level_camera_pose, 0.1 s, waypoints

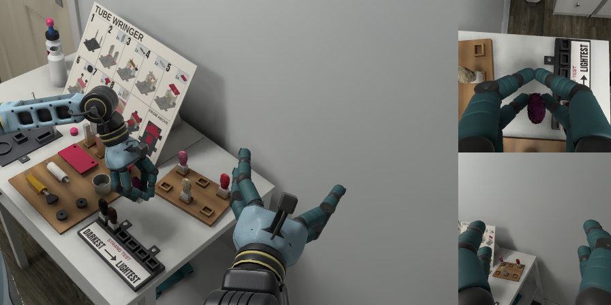R 115 489 451, 30 7 95, 94 13 -31, 112, tips 19 -66 131, 19 66 131, -19 66 131, -19 -66 131. L -126 862 746, 41 84 -36, -64 -1 -77, 0, tips 19 6 130, 19 -7 130, -19 -14 131, -19 15 131. Base. Camera 980, 6 69 72, 100 -8 0
R529622363530507595594513469112t500500500i500500500m500500500r500500500 L469715436541584464436499423000t500500500i500500500m500500500r500500500 B500500500

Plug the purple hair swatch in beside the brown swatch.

L464714429541583463435498424000t500498499i500503499m500505498r500495498 B500500499
